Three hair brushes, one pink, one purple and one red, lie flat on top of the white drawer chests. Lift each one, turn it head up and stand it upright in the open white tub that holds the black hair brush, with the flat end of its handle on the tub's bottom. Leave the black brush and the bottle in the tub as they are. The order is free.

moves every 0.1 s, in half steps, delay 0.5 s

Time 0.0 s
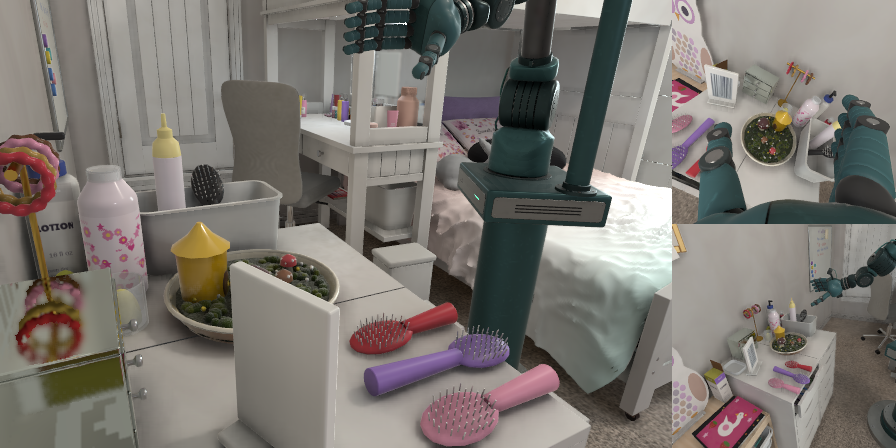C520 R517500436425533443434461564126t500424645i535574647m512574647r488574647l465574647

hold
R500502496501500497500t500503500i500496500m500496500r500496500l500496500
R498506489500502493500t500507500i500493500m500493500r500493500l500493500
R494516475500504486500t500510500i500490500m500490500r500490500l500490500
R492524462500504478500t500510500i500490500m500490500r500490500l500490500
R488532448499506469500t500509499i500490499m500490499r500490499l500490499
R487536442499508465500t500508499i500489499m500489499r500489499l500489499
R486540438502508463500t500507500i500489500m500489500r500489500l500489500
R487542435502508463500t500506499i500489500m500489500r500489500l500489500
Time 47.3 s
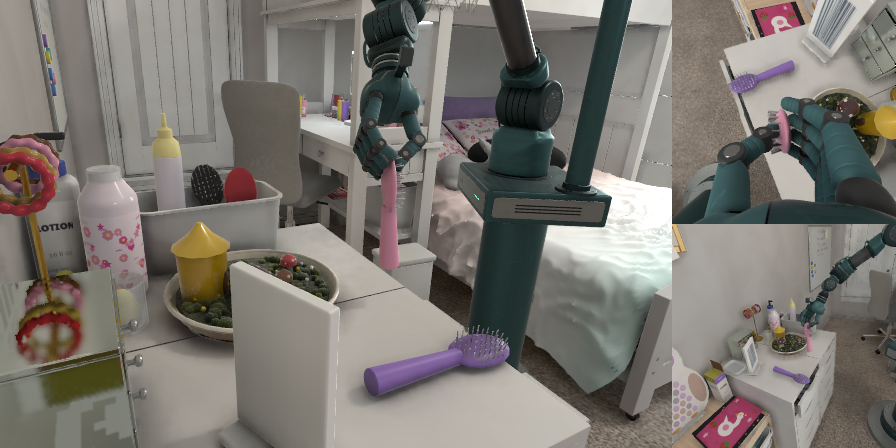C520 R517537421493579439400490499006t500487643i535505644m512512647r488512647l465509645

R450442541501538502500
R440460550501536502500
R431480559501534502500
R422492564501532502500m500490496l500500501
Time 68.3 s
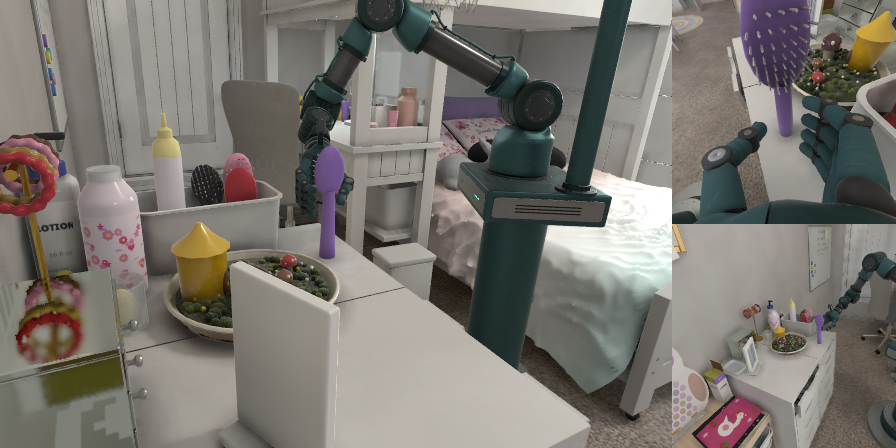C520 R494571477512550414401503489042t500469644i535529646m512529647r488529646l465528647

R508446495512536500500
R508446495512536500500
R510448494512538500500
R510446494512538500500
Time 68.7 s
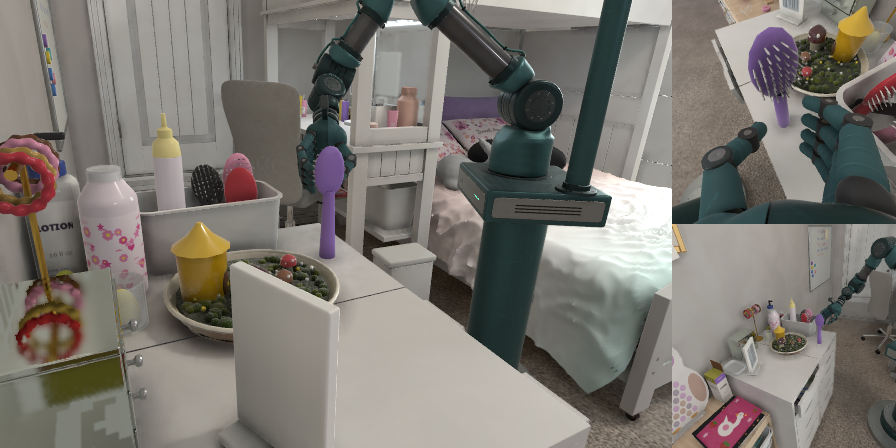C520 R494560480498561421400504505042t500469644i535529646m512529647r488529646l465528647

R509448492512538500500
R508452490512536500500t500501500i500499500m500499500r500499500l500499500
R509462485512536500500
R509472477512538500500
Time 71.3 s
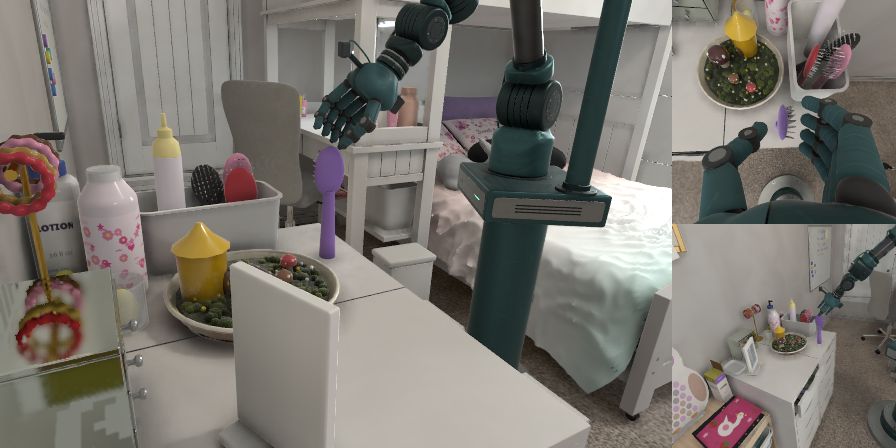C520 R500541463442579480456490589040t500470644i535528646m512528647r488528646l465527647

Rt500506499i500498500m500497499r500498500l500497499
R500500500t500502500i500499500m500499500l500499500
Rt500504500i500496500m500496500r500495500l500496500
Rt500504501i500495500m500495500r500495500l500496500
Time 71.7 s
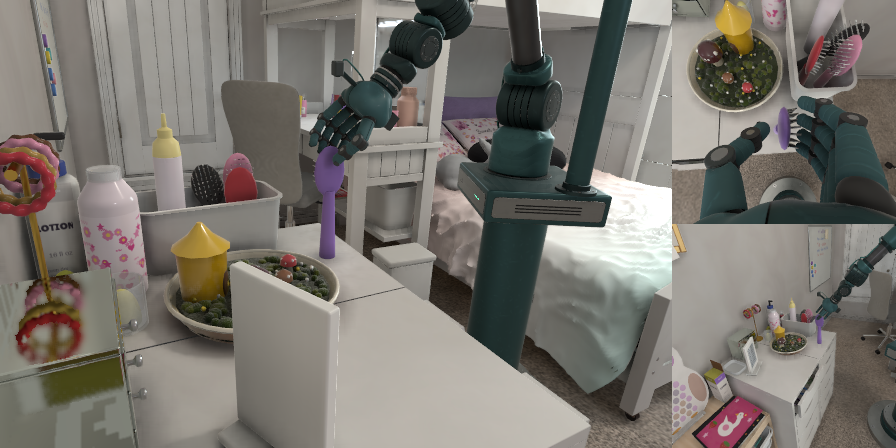C520 R498547462441579481457490590031t500474644i535522646m512522647r488523646l465522647

Rm500495500r500495500l500495500
Rt500504500i500495500m500495500r500495500l500495500
Rt500505500i500495500m500495500r500495500l500495500
Rt500505500m500495500r500495500l500495500
Rt500505500i500495500m500496500r500495500l500496500
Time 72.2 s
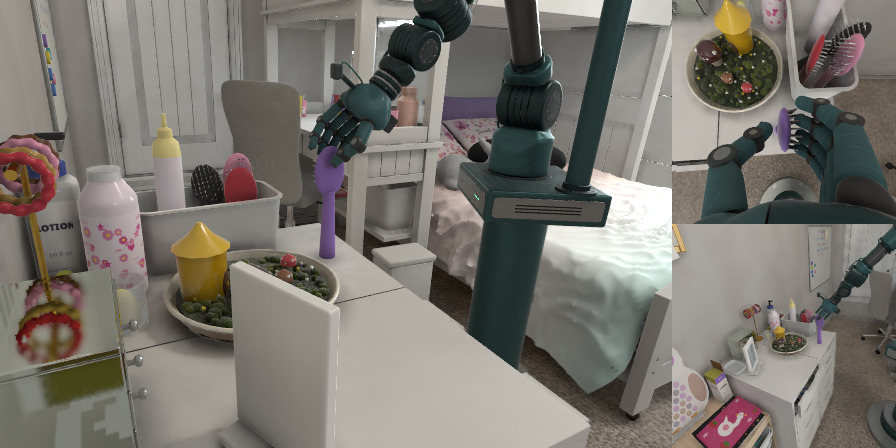C520 R497548462441579480457490590025t500477644i535520646m512519647r488520647l465519647

Rt500505500l500497500
Rt500505500
Rt500505498i500499499m500498499r500498499l500498499
Rt500510496i500497499m500495498r500495498l500497499
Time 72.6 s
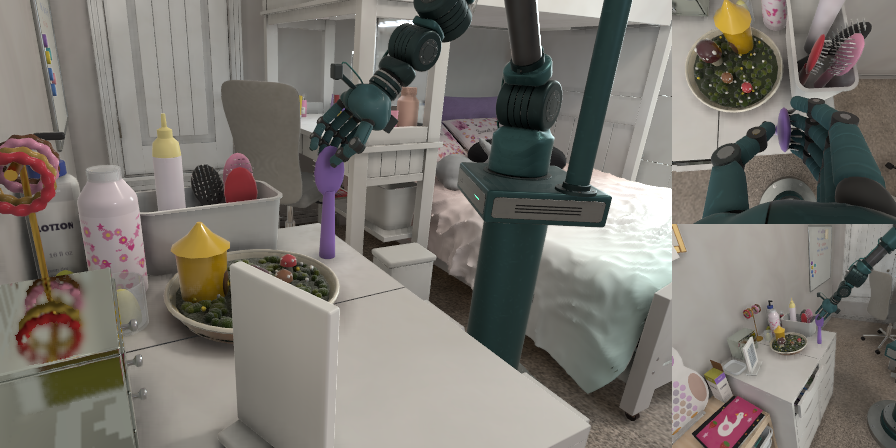C520 R497548462441579480457490590015t500481644i535514646m512513647r488514647l465514647

Rt500513493i500496498m500493497r500493497l500495498
hold
Rt500513494i500496499m500491497r500491497l500495498
hold
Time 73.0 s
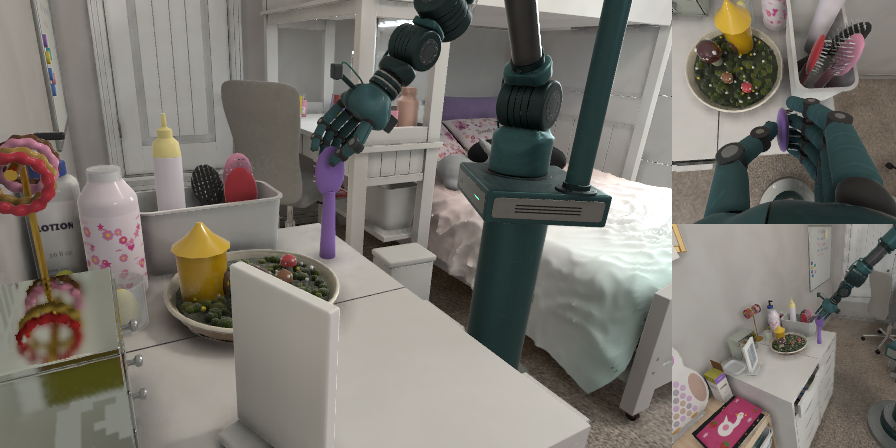C520 R497548462441579480457490590008t500485645i535510646m512511647r488512647l465510647

Rt500512495
Rl500497499
hold
R500494500
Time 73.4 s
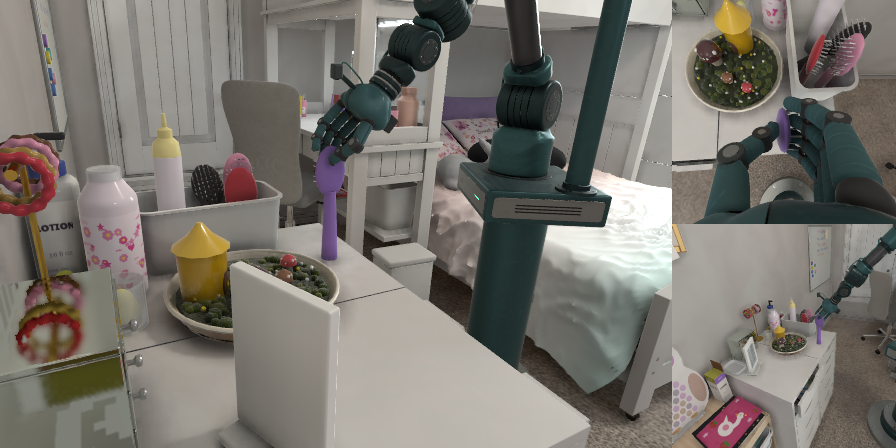C520 R497548462441579480457490590006t500487643i535507645m512511647r488511647l465508645

R500486500
R497468502
R492448503501500502500
R485426502
R481412503t500511495i500501500r500492497l500498499
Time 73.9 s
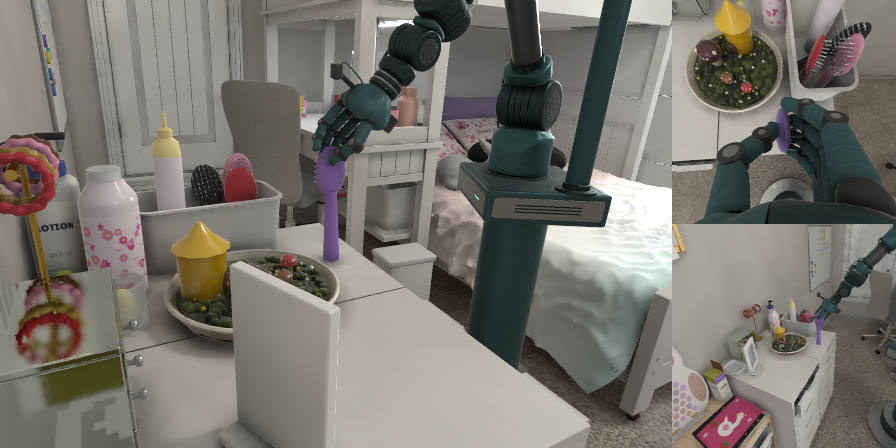C520 R497548462441579481457490590006t500487643i535504645m512511647r488511647l465507645

R475402506503498501500
R473398506
R468398506504498502500
R462408508504498502500
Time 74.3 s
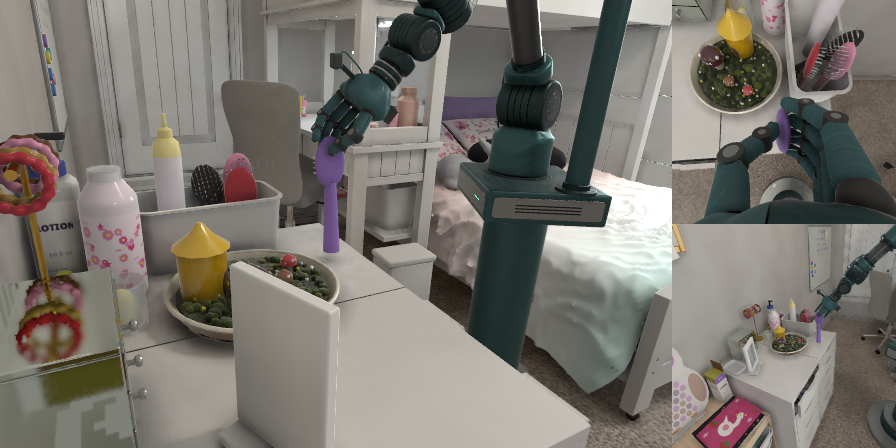C520 R496540463441578481457490590006t500487643i535504645m512511647r488511647l465507645

R448430512504498502500
R431454515503498501500
R416478518503498501500i500499500m500490496
R409492520504498502500
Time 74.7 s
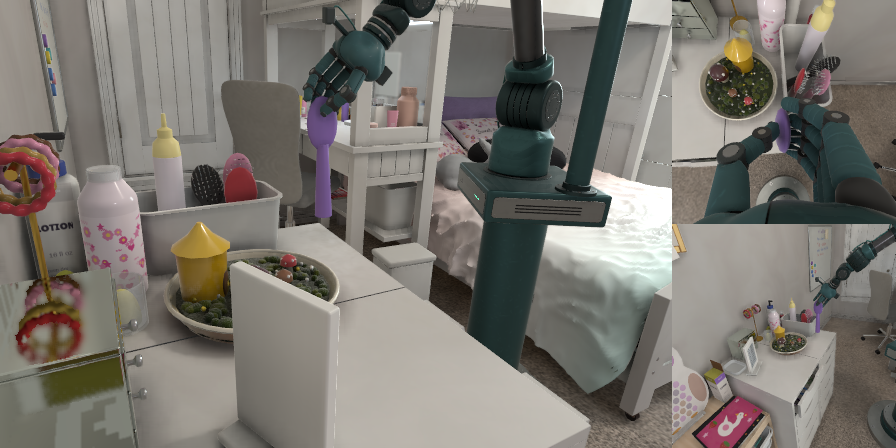C520 R491520464441578481456488589006t500487643i535505645m512511647r488511647l465507645

R413500520
R422500519502498503500
R443500515
R462500508
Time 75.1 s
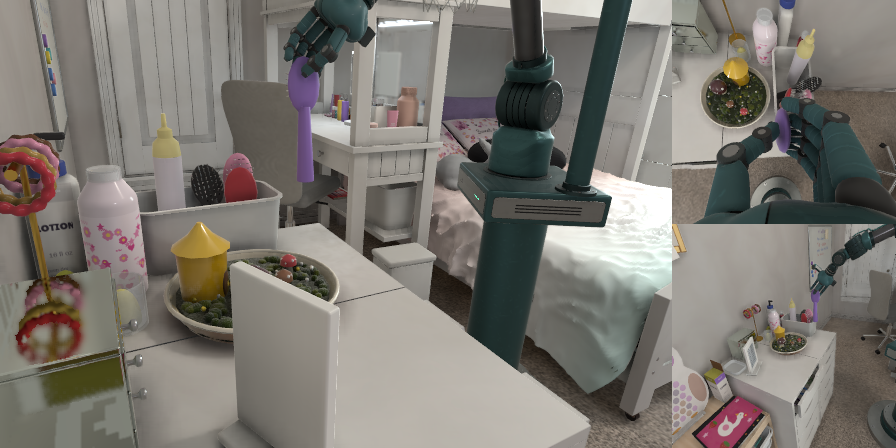C520 R480507466440578482455486588006t500487643i535505645m512511647r488511647l465507645

R483498504501500502500
hold
hold
hold
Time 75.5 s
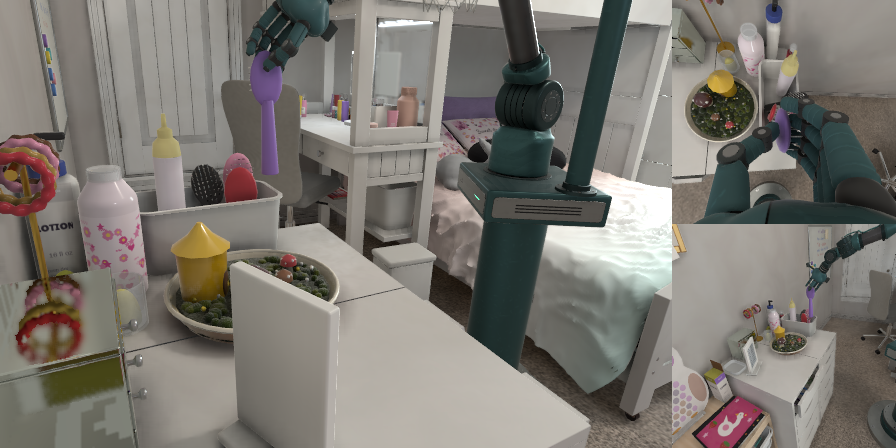C520 R463507470440578483454483587006t500487643i535505645m512511647r488511647l465507645

hold
hold
R499506498
R499516498
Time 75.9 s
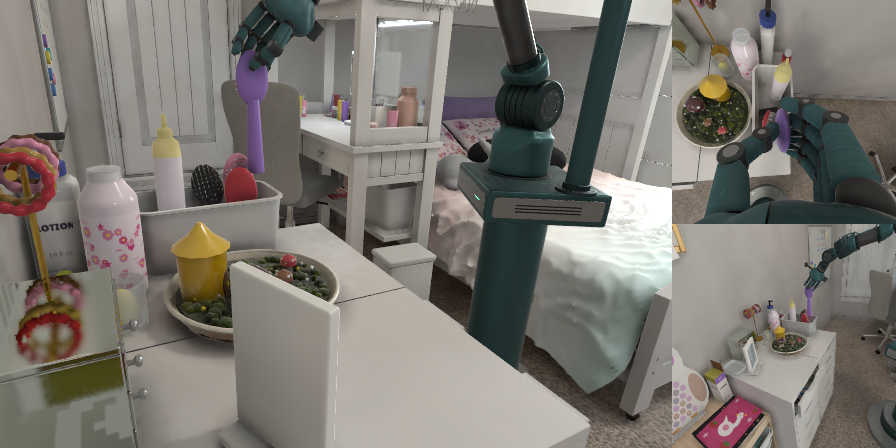C520 R460507471439578484454482587006t500487643i535504645m512511647r488511647l465507645

R499534498t500510496i500501500r500491496l500498500
R502548499
R502564499
R500572500
R500578500
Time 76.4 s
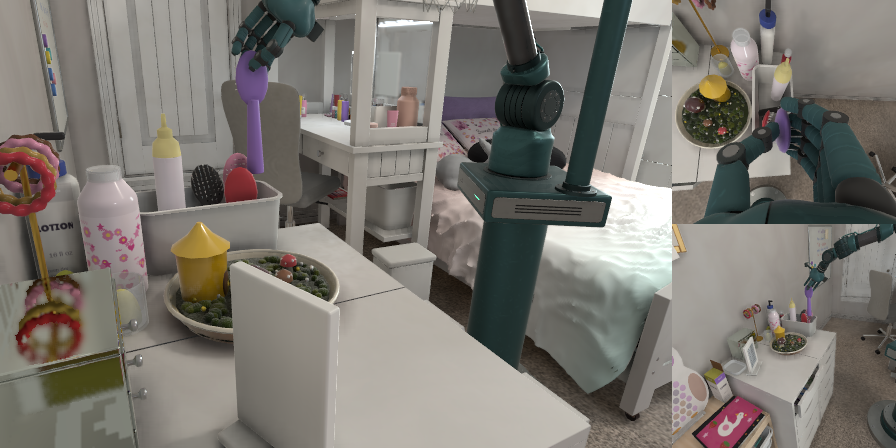C520 R460508471439578484454482587006t500487643i535504645m512511647r488511647l465507645

R501576502
R500574500
R500572500t500509497r500492497l500499499
R500568500
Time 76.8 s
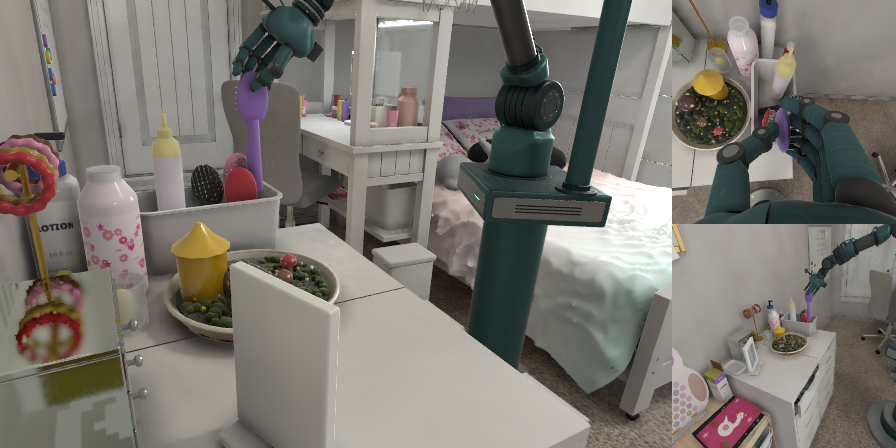C520 R460520471439578484454482587006t500487643i535505645m512510647r488510647l465507646

R501558502
R500542500m500491496r500493497
R502528499
R502518499
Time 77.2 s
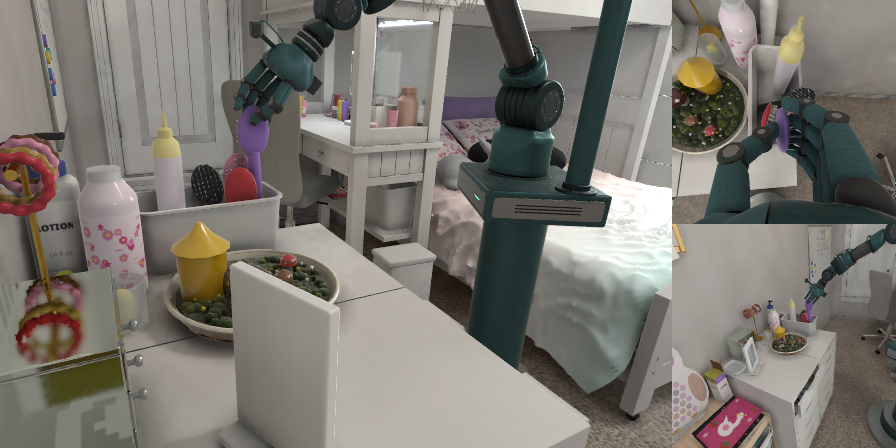C520 R460535471439578484454482587006t500486644i535505645m512510647r488510647l465507646

R500516500m500492497
R500510500t500509497
R500508500t500507497i500501500m500494497r500495498
Rt500502499i500501500m500498499r500498499l500499500
